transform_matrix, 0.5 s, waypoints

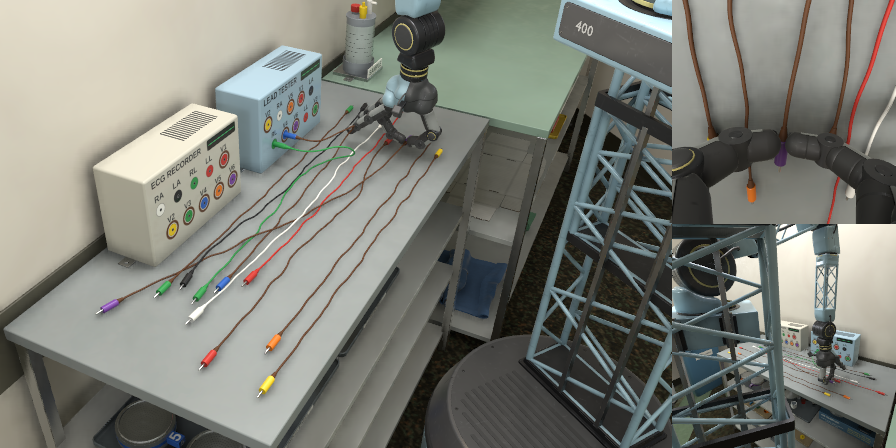R 191 -468 29, -7 -10 -99, 56 -83 5, 3, tips 0 -15 158, 30 126 155, 0 11 160, -30 126 156. Base. Camera 1052 678 790, -42 -70 -57, -87 49 4
matrix: 0.826 0.559 -0.071 0.191 0.551 -0.828 -0.102 -0.468 -0.116 0.045 -0.992 0.029; gripper: 0.003; thumb: 0.000 -0.015 0.158; index: 0.030 0.126 0.155; middle: 0.000 0.011 0.160; ring: -0.030 0.126 0.156
base: 0.000 0.000 0.000

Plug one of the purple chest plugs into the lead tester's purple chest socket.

matrix: 0.480 0.877 -0.002 0.229 0.870 -0.477 -0.129 -0.487 -0.114 0.060 -0.992 0.061; gripper: 0.000; thumb: 0.000 -0.004 0.151; middle: 0.000 -0.007 0.149; ring: -0.030 0.125 0.156
